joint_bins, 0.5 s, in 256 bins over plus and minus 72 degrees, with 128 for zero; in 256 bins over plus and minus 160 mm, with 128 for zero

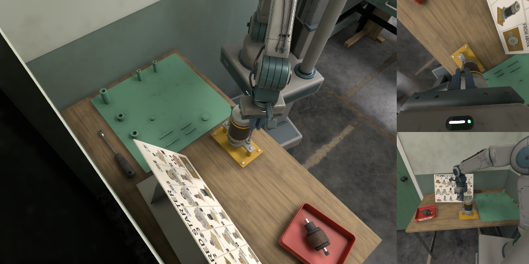R joints -53 15 0 101 0 64 162, 339 371 182, 0 0 -100, 95 -33 0, 9. Torso joints 424. Camera 701 711 910, -24 -46 -86, -90 44 1

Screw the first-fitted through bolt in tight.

136 128 139 129 125 128 60 56 128
